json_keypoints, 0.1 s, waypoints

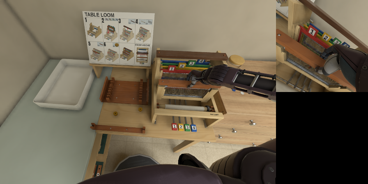R 462 -350 988, 4 15 -99, 96 -26 0, 24, tips 13 19 105, 19 55 106, 6 56 105, -9 36 47, -18 35 43. Base. Head -10 56. Camera 121 -16 1486, 55 -9 -83, -17 -99 0
{"arm": {"points": [456.6, -367.4, 1106.9, 440.5, -344.2, 988.3, 482.7, -355.7, 988.4], "thumb": [12.9, 19.1, 104.5], "index": [19.3, 55.3, 105.6], "middle": [6.1, 55.8, 104.8], "ring": [-8.9, 35.8, 47.3], "little": [-18.3, 35.1, 43.1]}, "base": [0.0, 0.0, 0.000], "head": [-0.172, 0.975]}

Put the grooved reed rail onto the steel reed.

{"arm": {"points": [453.9, -370.3, 1103.9, 445.8, -348.5, 985.3, 474.1, -355.9, 985.6], "thumb": [14.3, 29.7, 102.4], "index": [19.0, 50.3, 103.9], "middle": [5.8, 51.4, 103.2], "ring": [-9.1, 35.9, 47.0], "little": [-18.0, 35.1, 43.2]}, "head": [-0.170, 0.971]}
